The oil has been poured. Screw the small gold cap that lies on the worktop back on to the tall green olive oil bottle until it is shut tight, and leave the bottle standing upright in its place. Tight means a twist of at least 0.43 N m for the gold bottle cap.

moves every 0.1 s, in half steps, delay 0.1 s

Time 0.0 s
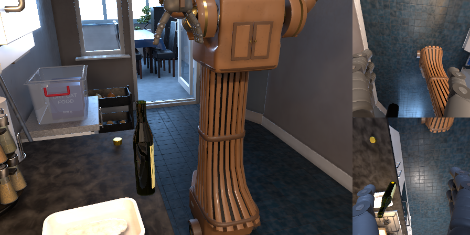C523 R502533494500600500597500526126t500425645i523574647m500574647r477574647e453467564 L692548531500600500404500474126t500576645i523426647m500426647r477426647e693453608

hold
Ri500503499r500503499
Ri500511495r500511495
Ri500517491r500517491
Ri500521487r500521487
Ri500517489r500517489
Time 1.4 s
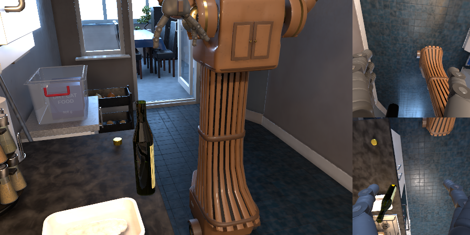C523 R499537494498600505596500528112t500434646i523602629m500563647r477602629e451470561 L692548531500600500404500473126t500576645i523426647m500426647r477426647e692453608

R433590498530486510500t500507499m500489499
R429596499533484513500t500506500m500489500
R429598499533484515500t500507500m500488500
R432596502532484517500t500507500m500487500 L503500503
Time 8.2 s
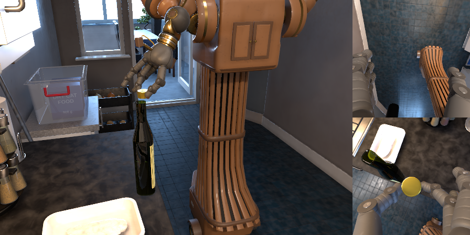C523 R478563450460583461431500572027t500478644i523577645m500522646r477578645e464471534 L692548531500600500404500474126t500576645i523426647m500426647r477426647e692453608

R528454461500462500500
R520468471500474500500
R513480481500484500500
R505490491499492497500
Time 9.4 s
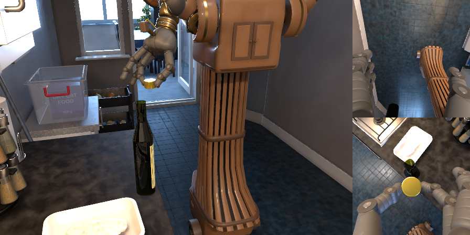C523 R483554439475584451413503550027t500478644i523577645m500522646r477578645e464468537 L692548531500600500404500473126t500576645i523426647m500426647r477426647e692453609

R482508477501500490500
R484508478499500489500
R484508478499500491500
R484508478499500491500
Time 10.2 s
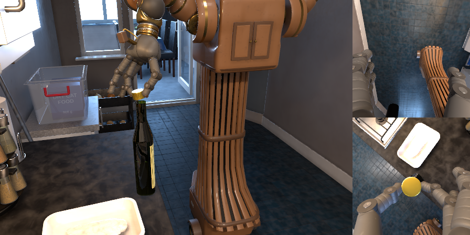C523 R476558428488587452415515550027t500478644i523577645m500522646r477578645e462473533 L692548531500600500404500473126t500576645i523426647m500426647r477426647e693453608

R496502499499500497500 L499498504
R499504502
R500506500
R501506498
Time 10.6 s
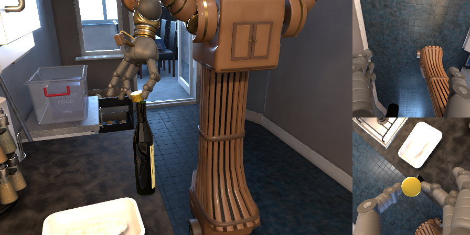C523 R476559428490587452415517550027t500478644i523577645m500522646r477578645e462475532 L692548532500600500404500473126t500576645i523426647m500426647r477426647e692452609

R503504499
R504502499
R506498502499498502500 L501498503
R508496503499494504500 L501500503
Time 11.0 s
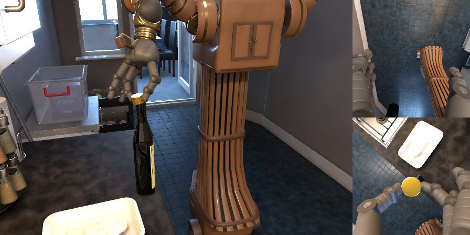C523 R476560427489587452415517550027t500478644i523577645m500522646r477578645e463475532 L692548531500600500404500474126t500576645i523426647m500426647r477426647e692452608

R508498503498490506500 L501500503
R504500501497486508500
R502502501497484509500
R501502503497484509500
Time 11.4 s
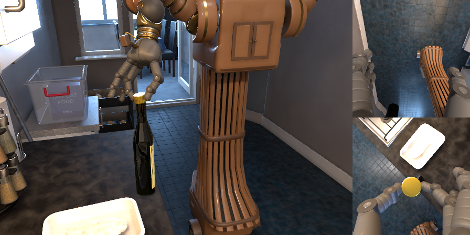C523 R477560428489586450410513542027t500478644i523577645m500522646r477578645e462474532 L692548531500600500404500473126t500576645i523426647m500426647r477426647e693453609

R501502503497482509500
R499502502497478509500
R500502500497478508500
R500500500497478508500
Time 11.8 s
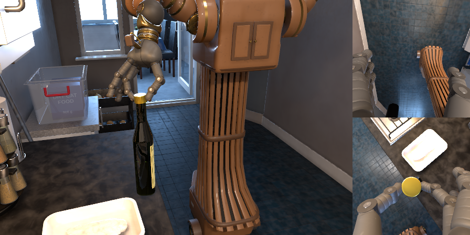C523 R478560428491584446404507527027t500478644i523577645m500522646r477578645e459476534 L692548531500600500404500473126t500576645i523426647m500426647r477426647e693453609

R499502502498478506500
R499502502499478504500
R497504501499478504500
R498504499499480504500
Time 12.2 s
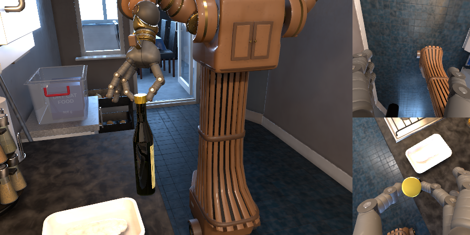C523 R478560428497583444401503511027t500478644i523577645m500522646r477578645e455480536 L692548531500600500404500473126t500576645i523426647m500426647r477426647e693453609

R500504500499488502500
hold
R501502498502500501500
hold
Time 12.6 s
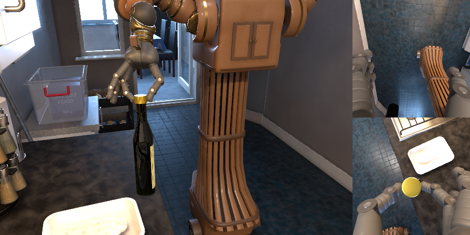C523 R478561428500582443400502503027t500478644i523577645m500522646r477578645e453483538 L692548531500600500404500473126t500576645i523426647m500426647r477426647e693453609

hold
R500500500500498500500
R498498499499496502500
R497500497501490503500
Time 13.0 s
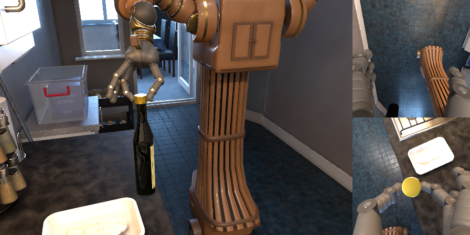C523 R478561428500582443400501502027t500478644i523577645m500522646r477578645e453482537 L692548531500600500404500473126t500576645i523426647m500426647r477426647e693453609

R499498496506484502500
R501498498509480503500
R499498497509480503500
R499498497508478503500
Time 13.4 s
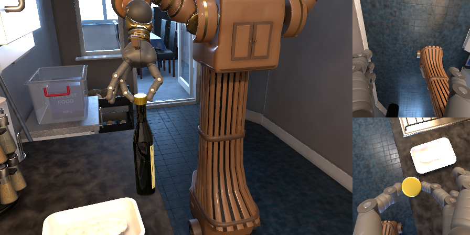C523 R477561427505585448401499489027t500478644i523577645m500522646r477578645e454481536 L692548531500600500404500473126t500576645i523426647m500426647r477426647e693453609

R498500499508478501500
R497502501506478500500
R498502499504478501500
R498502499504478501500
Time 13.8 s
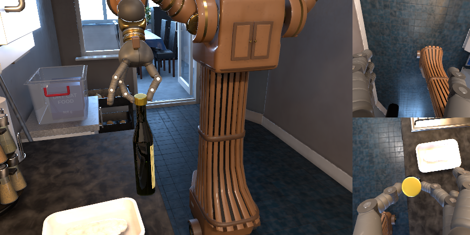C523 R477561427512588454404499473027t500478644i523577645m500522646r477578645e456480534 L692548531500600500404500473126t500576645i523426647m500426647r477426647e693453609

R498502499504482501500
R500502500502490501500
hold
hold
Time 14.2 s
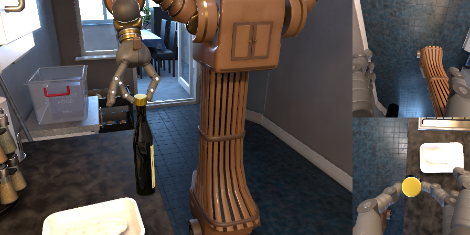C523 R477561427516589457407499462027t500478644i523577645m500522646r477578645e457480532 L692548531500600500404500473126t500576645i523426647m500426647r477426647e693453609

hold
R497504501498500499500
R497506501495500496500
R499510502493500496500
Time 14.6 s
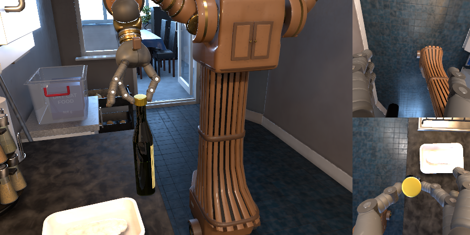C523 R477561427517588456407499462027t500478644i523577645m500522646r477578645e457481533 L692548531500600500404500473126t500576645i523426647m500426647r477426647e693453609

R499510504495500496500
R499508504 L497498501
R502508501
R503508499 L502500501
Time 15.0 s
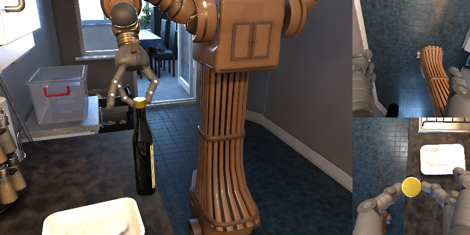C523 R477563428519586453407500462027t500478644i523577645m500522646r477578645e454484535 L692548531500600500404500474126t500576645i523426647m500426647r477426647e693453608

R503506499
R499504502500500500500
hold
hold
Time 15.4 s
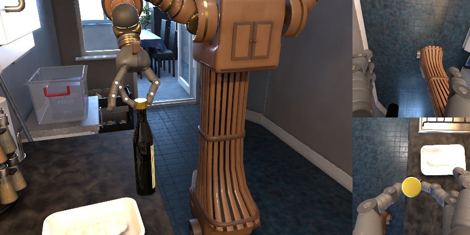C523 R477564428519586453407500462027t500478644i523577645m500522646r477578645e454484534 L692548531500600500404500473126t500576645i523426647m500426647r477426647e693453609

hold
hold
R499504502504500501500t500514495m500478492
R499502502506500502500t500499500m500499500
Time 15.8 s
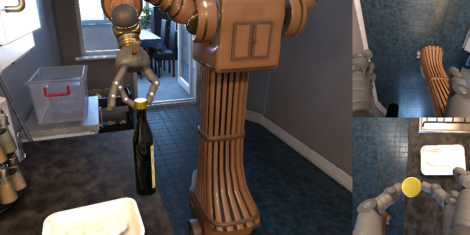C523 R477564427519586453407500462027t500478644i523577645m500522646r477578645e454484535 L692548531500600500404500473126t500576645i523426647m500426647r477426647e693453609

R500502500509500503500t500498500m500501500
R498502499513500506500t500497500m500502500
R500502500518498508500t500497500m500503500
R501498498520496509500t500492500i500507497m500507500r500507497
